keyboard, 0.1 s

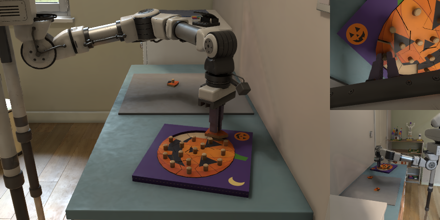R 132 401 847, -1 100 1, -64 0 -77, 10. Base. Camera 1229, 0 38 92, 100 1 0

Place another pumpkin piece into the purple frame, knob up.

> x10
